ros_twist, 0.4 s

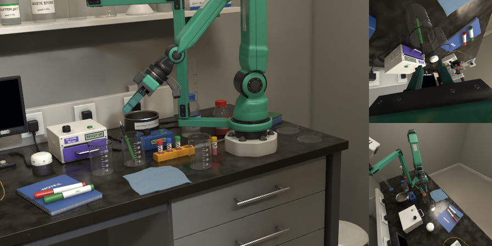R 182 -349 1077, 33 -63 -70, 93 36 12, 37. Camera 1576 219 1445, -93 -26 -27, -26 97 -5

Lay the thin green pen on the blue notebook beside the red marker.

twist: {linear: {x: -0.004, y: 0.002, z: -0.010}, angular: {x: -0.01, y: 0.00, z: 0.00}}
gripper: {position: 0.037}
